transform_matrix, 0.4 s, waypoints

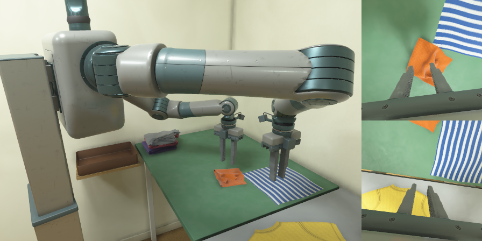R 570 -366 932, 0 0 -100, 98 -18 0, 30. L 607 -81 858, -1 -3 -100, 20 -98 3, 44. Base. Camera -124 -812 1414, 52 79 -33, 83 -55 -3
right matrix: 0.178 0.984 0.002 0.570 0.984 -0.178 0.004 -0.366 0.005 0.002 -1.000 0.932; gripper: 0.030
left matrix: 0.981 0.196 -0.007 0.607 0.195 -0.980 -0.031 -0.081 -0.013 0.029 -0.999 0.858; gripper: 0.044
base: 0.000 0.000 0.000

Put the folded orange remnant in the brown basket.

left matrix: 0.988 -0.156 -0.018 0.617 -0.157 -0.985 -0.066 -0.067 -0.007 0.068 -0.998 0.845; gripper: 0.034
